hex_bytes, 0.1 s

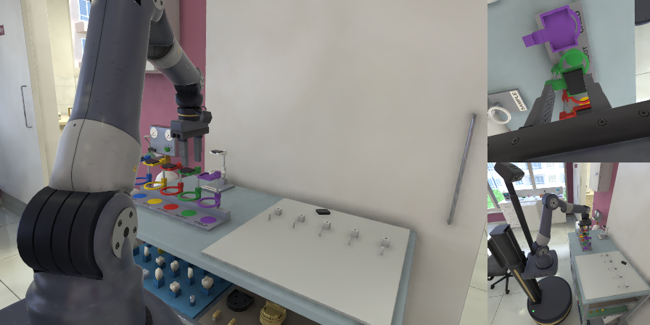R -145 202 829, 2 100 6, -54 7 -84, 44. Base. Camera 383, 1 24 97, 100 -4 0

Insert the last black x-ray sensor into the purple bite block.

8D87547F47F782C7909A6800800800
